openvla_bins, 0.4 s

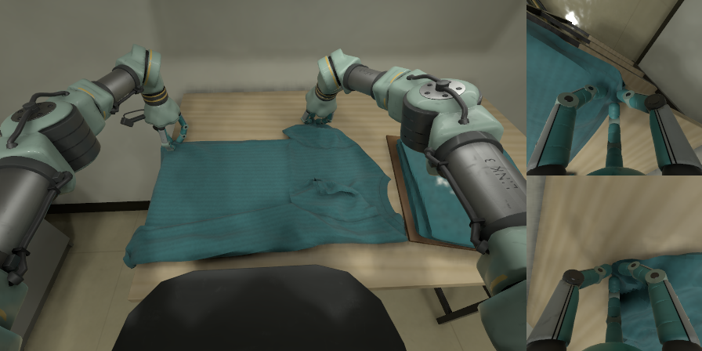R 163 -186 825, -3 25 97, 4 97 -25, 12, tips 0 -13 147, 14 8 147, -12 7 147. L -271 -103 762, 0 61 79, -89 -36 28, 18, tips 0 13 147, 18 -10 146, -15 -8 147. Base. Head -3 50. Camera 538, 0 -64 -77

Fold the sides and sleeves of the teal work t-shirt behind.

128 129 129 128 128 128 0 128 133 128 123 126 128 133 126 128 128 128 128 128 128 128 0 128 123 128 125 130 128 133 130 128 128 128 128 128 128
